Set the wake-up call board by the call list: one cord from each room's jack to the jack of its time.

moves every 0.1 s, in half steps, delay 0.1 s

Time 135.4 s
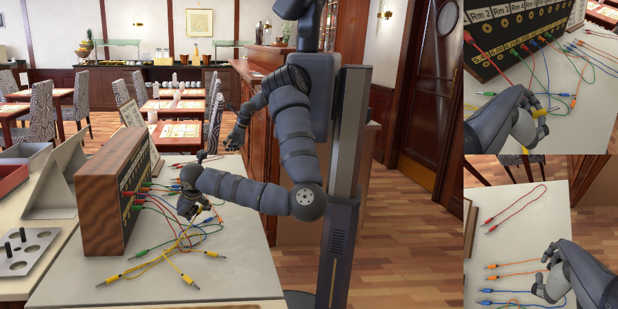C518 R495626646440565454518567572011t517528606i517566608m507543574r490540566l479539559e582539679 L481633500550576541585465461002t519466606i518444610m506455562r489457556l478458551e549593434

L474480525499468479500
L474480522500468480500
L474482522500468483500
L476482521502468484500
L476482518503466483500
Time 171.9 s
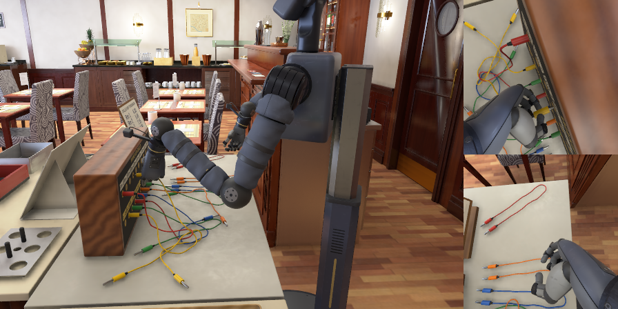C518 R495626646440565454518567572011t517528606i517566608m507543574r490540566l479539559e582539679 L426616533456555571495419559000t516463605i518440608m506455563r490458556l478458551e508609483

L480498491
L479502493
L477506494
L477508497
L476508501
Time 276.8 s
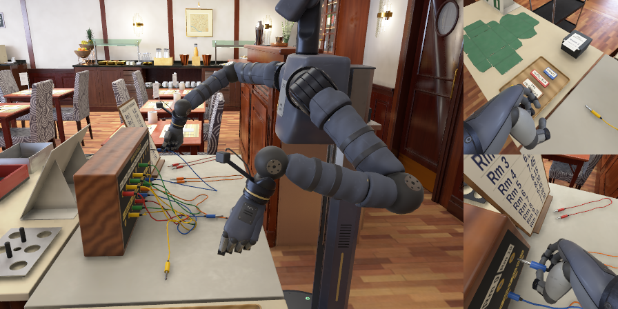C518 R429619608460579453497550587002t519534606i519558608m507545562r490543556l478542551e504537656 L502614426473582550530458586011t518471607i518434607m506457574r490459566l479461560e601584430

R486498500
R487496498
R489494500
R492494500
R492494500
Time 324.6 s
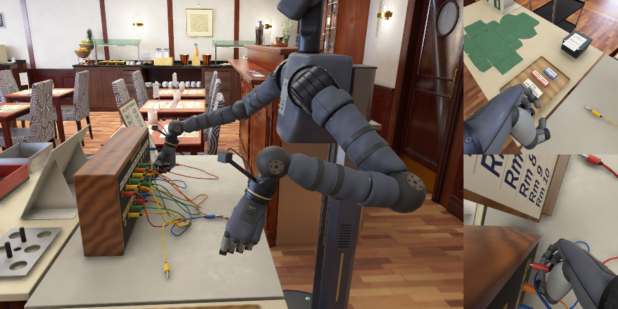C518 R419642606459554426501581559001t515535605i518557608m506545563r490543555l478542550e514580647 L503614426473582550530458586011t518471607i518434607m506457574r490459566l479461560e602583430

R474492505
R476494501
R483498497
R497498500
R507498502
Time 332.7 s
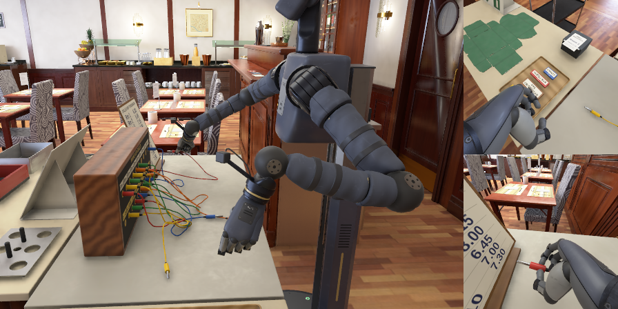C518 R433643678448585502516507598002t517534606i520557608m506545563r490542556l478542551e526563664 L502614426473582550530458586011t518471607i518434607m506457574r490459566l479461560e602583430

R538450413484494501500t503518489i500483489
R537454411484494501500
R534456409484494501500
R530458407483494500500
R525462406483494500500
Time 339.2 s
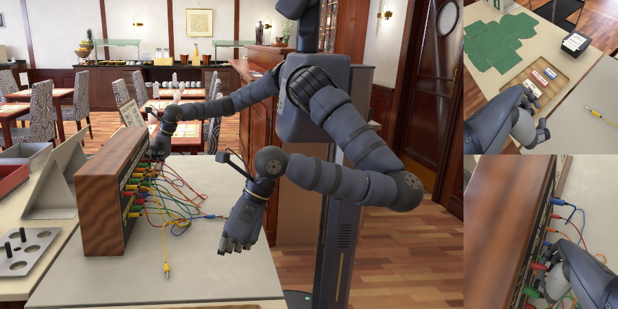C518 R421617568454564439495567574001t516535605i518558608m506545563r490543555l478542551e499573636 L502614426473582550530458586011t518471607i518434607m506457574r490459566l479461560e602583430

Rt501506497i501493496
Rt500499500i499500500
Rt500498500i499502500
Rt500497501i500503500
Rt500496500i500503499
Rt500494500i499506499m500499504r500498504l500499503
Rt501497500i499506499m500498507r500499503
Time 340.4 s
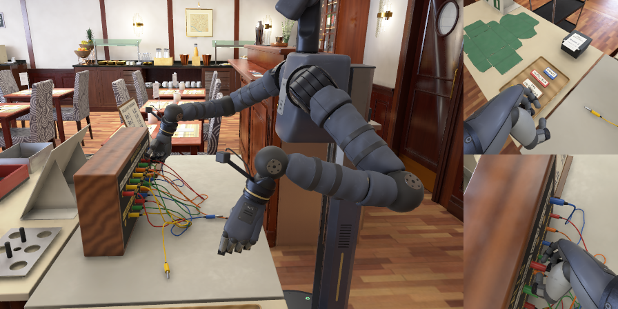C518 R421617568454564438495567574011t517529606i517566608m506543572r490541562l478540556e499573636 L502614426473582550530458586011t518471607i518434607m506457574r490459566l479461560e602583430

R511492509r500500502
R524482516r500500502l500500501
R541470525500498500500
R555462528497496500500r500500502
R569456522494492500500
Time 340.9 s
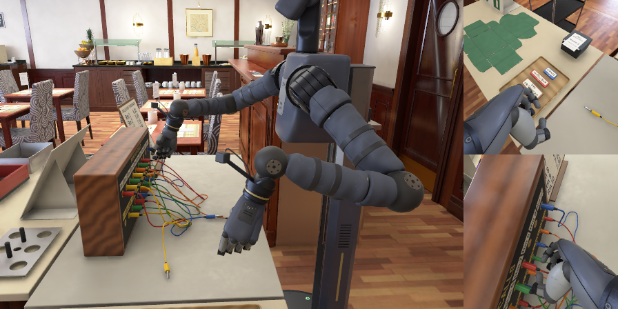C518 R428611572455564438494567574011t517529606i517566608m506543574r490541565l479539559e502571641 L502614426473582550530458586011t518471607i518434607m506457574r490459566l479461560e602583430

R580452511489488500500
R586454494483480500500
R588460479480474500500
R587464471479472498500
R584464469479472495500
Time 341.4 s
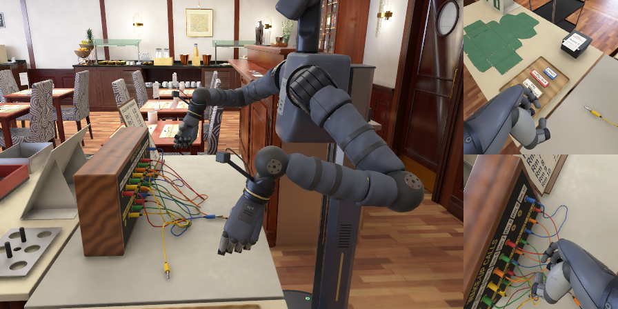C518 R452599571466554423483577562011t517529606i517566608m506543574r490541566l479539559e514566656 L502614426473582550530458586011t518471607i518434607m506457574r490459566l479461560e602583430

R575466471482474496500
R564472477483478497500
R547478485485482496500
R534484492490486496500
R518492496494492497500 L500500500
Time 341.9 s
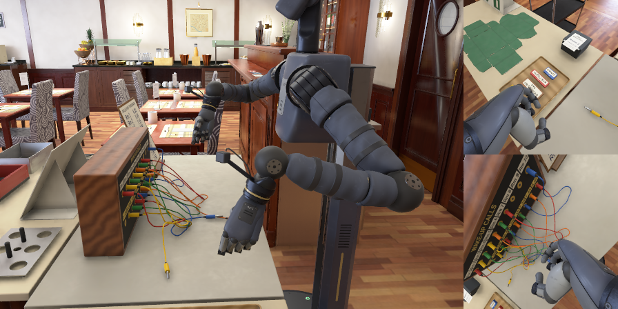C518 R470591564484542411475586545011t517529606i517566608m506543574r490541566l479539559e523562663 L502614426473582550530458586011t518471607i518434607m506457574r490459566l479461560e602583430

hold
hold
hold
hold
B500500497
B500500485
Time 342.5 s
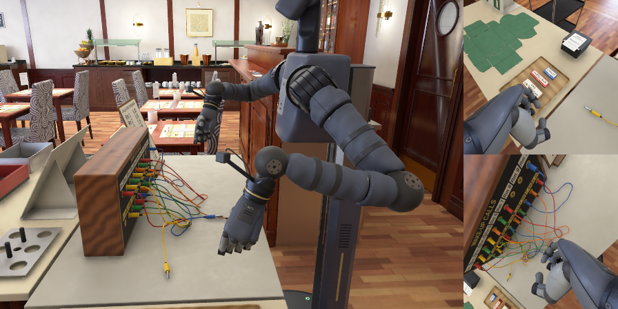C518 R471590564487541410475587543011t517529606i517566608m506543574r490541566l479539559e524561664 L502614426473582550530458586011t518471607i518434607m506457574r490459566l479461560e602583430

B500500468
R500500503 B500500452
R500500506 L499498504 B500500443
B500500440
L499500501 B500500445
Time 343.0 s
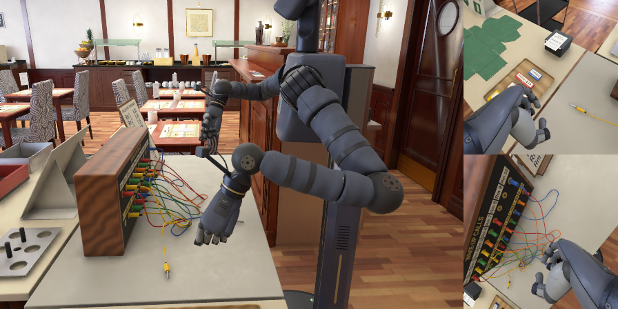C518 R476590578475541412481587546011t517529606i517566608m506543574r490541566l479539559e542561670 L488614437480582553541458581011t518471607i518434607m506457574r490459566l479461560e587583428

R501498499 B500500457
L500500497 B500500473
R500500497 L501500496
R497500497
hold
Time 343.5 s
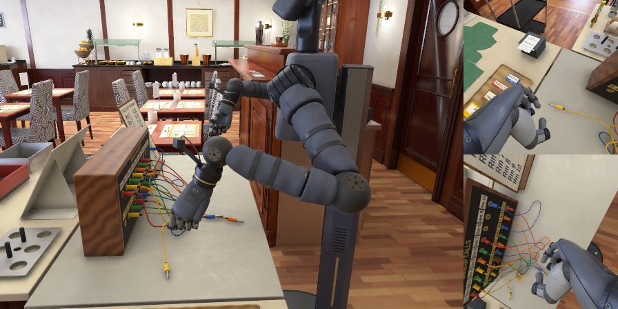C518 R482590592463541417487587548011t517529606i517566608m506543574r490541566l479539559e561561674 L474614450488583555552458574011t518471607i518434607m506457574r490459566l479461560e571583427

L501500499
hold
hold
hold
L499502501500506500500
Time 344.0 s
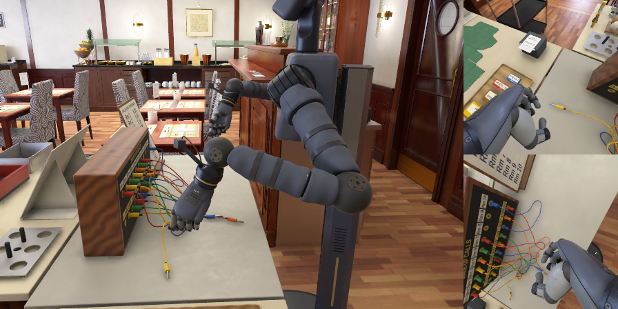C518 R482590591463541417487587548011t517529606i517566608m506543574r490541566l479539559e560561673 L475614450487582555552458575011t518471607i518434607m506457574r490459566l479461560e572583427

L496506501499514501500
L496508501497522503500
L496506504497526503500
L494508506497530503500
L491510506499534504500
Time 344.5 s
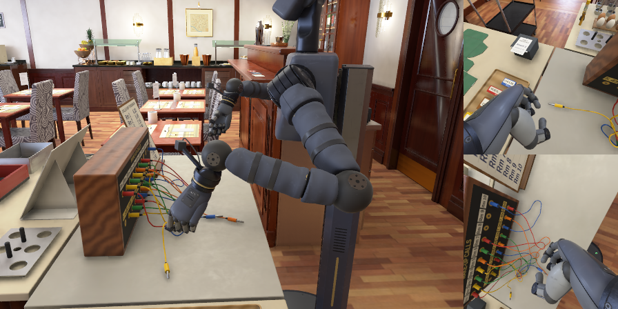C518 R482590591463541417487587548011t517529606i517566608m506543574r490541566l479539559e560561673 L474615450495583555563460567011t518471607i518434607m506457574r490459566l479461560e571582426

L491512506499536504500
L490512507499536504500
L490512507499536504500
L490510507497536506500
L491510508497536506500
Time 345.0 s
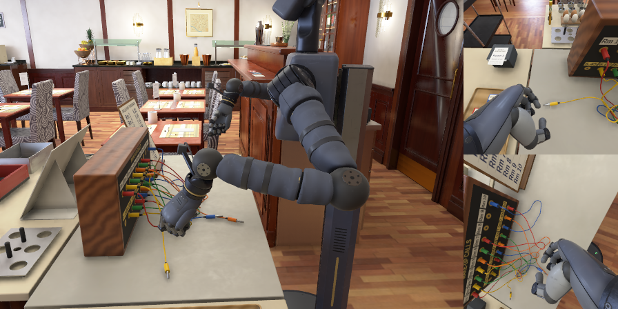C518 R482590591463541417487587548011t517529606i517566608m506543574r490541566l479539559e560561673 L473618452509584553582463544011t518471607i518434607m506457574r490459566l479461560e567578422

L491512508500536506500
L489512508501536504500
L489512508500536506500
L490510507500536506500
L491512508501536504500
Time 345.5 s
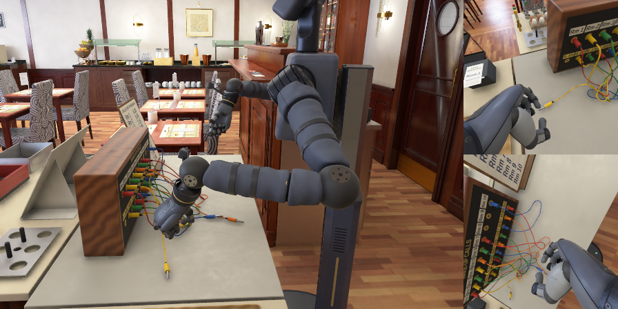C518 R482590591463541417487587548011t517529606i517566608m506543574r490541566l479539559e560561673 L470622454523585547594468513011t518471607i518434607m506457574r490459566l479461560e561576419

L490512510501536504500
L491512508500536506500
L490510507500536506500
L489510508501536504500
L491512508504536504500
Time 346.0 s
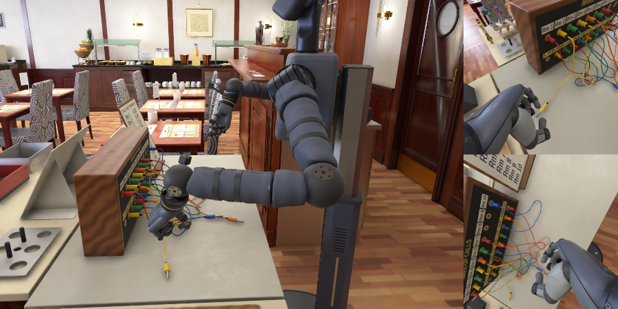C518 R482590591463541417487587548011t517529606i517566608m506543574r490541566l479539559e560561673 L468625456534587537594472480011t518471607i518434607m506457574r490459566l479461560e552574416

L491512508504536504500
L490512510501536504500e459492495
L490512510501536504500e459492498
L491510508504536504500e460498502
L491510508504536504500
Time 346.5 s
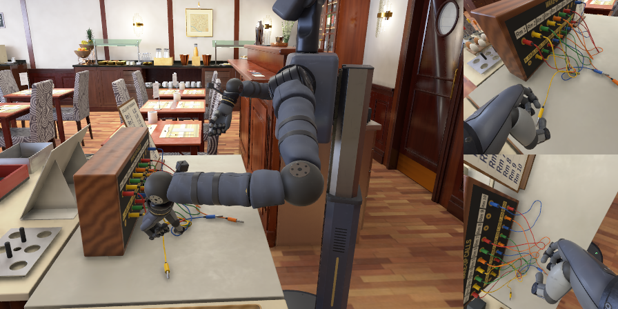C518 R482590591463541417487587548011t517529606i517566608m506543574r490541566l479539559e560561673 L466629458542587526582477447011t518471607i518434607m506457574r490459566l479461560e540572415

L491512508503536503500
L490512510503536503500
L490512510506534503500
L491512508506534503500
L491510508504536501500
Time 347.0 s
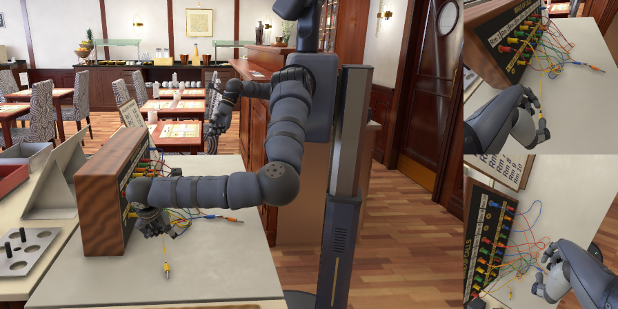C518 R482590591463541417487587548011t517529606i517566608m506543574r490541566l479539559e560561673 L463632460546588513557482420011t518471607i518434607m506457574r490459566l479461560e529575418

L491510511504536501500
L491512511504536501500
L491512508504536501500
L491512508504536501500
L491512508504536501500
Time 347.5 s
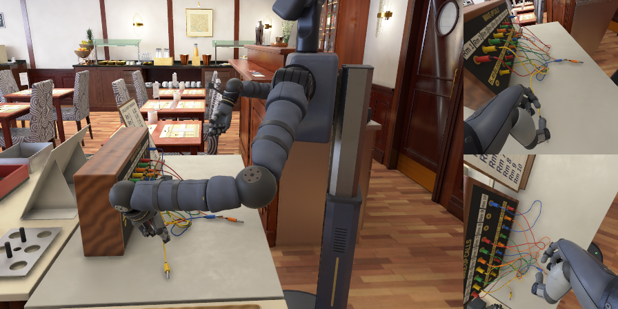C518 R482590591463541417487587548011t517529606i517566608m506543574r490541566l479539559e560561673 L461636462547588500525487404011t518471607i518434607m506457574r490459566l479461560e517579425

L493512510504536499500
L493512510504536499500
L490512510504536499500
L491512508504536499500
L494514508504536499500
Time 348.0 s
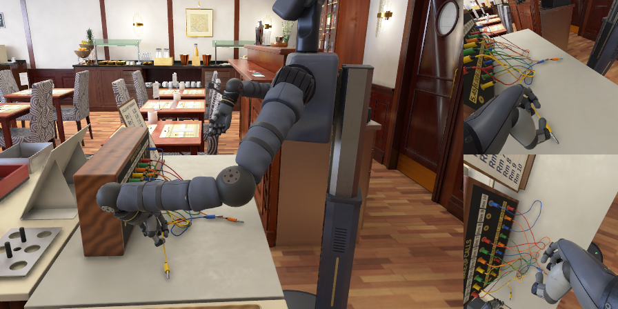C518 R482590591463541417487587548011t517529606i517566608m506543574r490541566l479539559e560561673 L458639464545588488491491401011t518471607i518434607m506457574r490459566l479461560e506582434

L496516507504536499500e464492524
L497518506504538499500e463488519
L497520503504536499500e464488521
L499522504503536497500e470496526
L499524501503534497500e474502531
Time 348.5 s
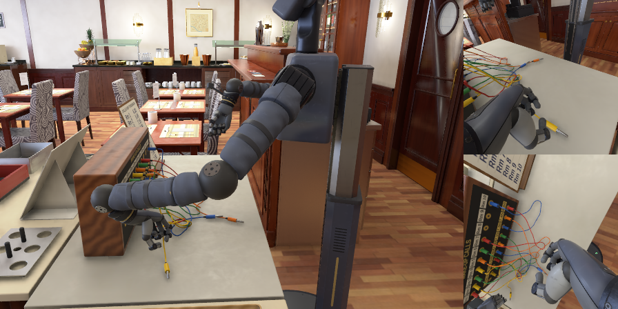C518 R482590591463541417487587548011t517529606i517566608m506543574r490541566l479539559e560561673 L457644465540589477457496410011t518471607i518434607m506457574r490459566l479461560e496581441

L503526500503530497500e480500525
L504524499503528497500e480494520
L503520497501522499500
L503514497501516499500
L503508500
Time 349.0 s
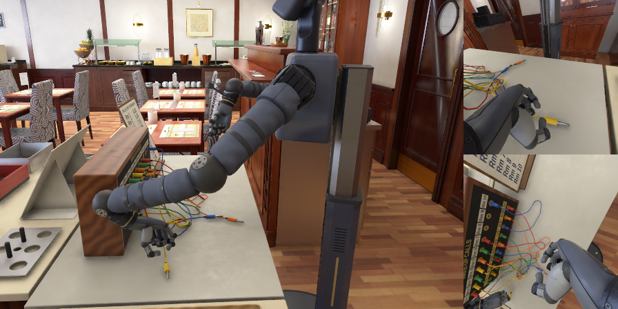C518 R482590591463541417487587548011t517529606i517566608m506543574r490541566l479539559e560561673 L457651465535588468433499426011t518471607i518434607m506457574r490459566l479461560e491581447

hold
hold
L507508493500502503500t500502500i500498500
L513518487500504503500
L513524487500504500500
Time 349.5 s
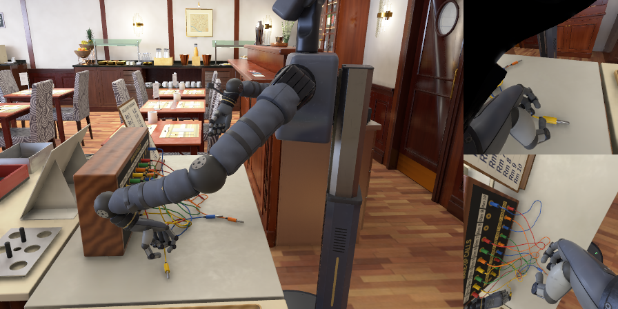C518 R482590591463541417487587548011t517529606i517566608m506543574r490541566l479539559e560561673 L458652464533588467430500429012t518472607i518434607m506457574r490459566l479461560e491581447

L509528492
L504526496
L501524499
L500520500
L500516500
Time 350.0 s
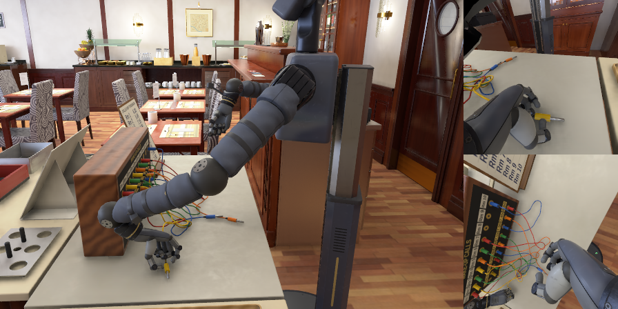C518 R482590591463541417487587548011t517529606i517566608m506543574r490541566l479539559e560561673 L460659462533588467429500430014t518473607i518432607m506457574r490459566l479461560e491583449

L500512500
L499510501
L500506500
Lt499501500
Lr500500501
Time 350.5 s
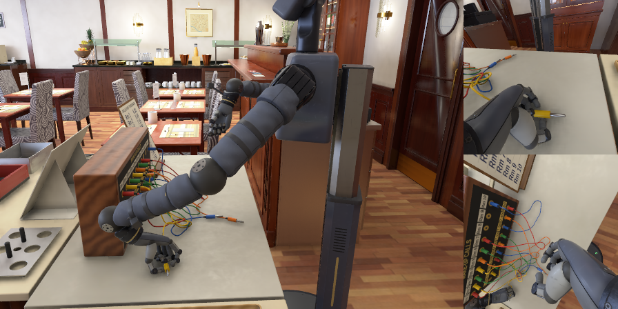C518 R482590591463541417487587548011t517529606i517566608m506543574r490541566l479539559e560561673 L460662462532589467429500430014t518473606i518432607m506457574r490459566l479461560e490584452

hold
Lt499496501i500504501
hold
Li500505500
Lt499497500i500505500
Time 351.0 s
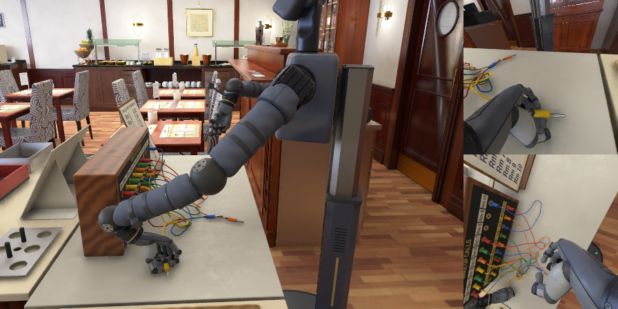C518 R482590591463541417487587548011t517529606i517566608m506543574r490541566l479539559e560561673 L460662462532589467429500430011t518472607i518435608m506457574r490460566l479461560e490584452

Li500505500
Lt499497500i500505500
Li501505500
Lt500498499i501503499
Lt501490495i502510495m500500497r500500497l500499498
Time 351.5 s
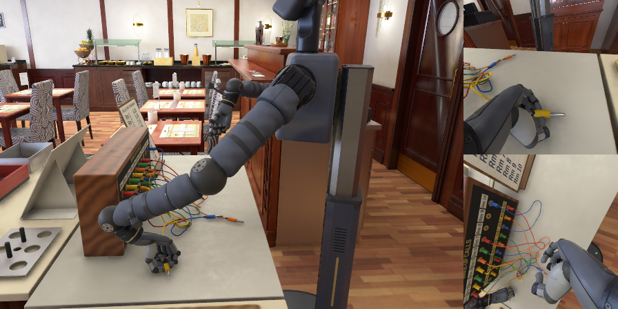C518 R482590591463541417487587548011t517529606i517566608m506543574r490541566l479539559e560561673 L459662462532589467429500430006t518469607i518440608m506457574r490460566l479461560e490584452

Lt501483491i503516490l501500497
Lt501481490i503517489m500500497r500500497
Li503516491m500500497r500500497l501499497
Lm500500497r500500497l501500497
Lm500500497
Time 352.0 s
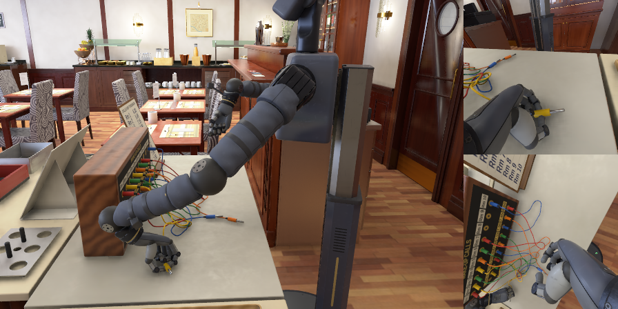C518 R482590591463541417487587548011t517529606i517566608m506543574r490541566l479539559e560561673 L460662462532589467429500430002t518467605i519444606m506457571r490460563l479461556e490584452

Lt501482490i503516490m500500497r500500497l500500498
hold
Lm500500497r500500497l500500498
L503500500
L514492500i503517490m500500497r499499498l500499498
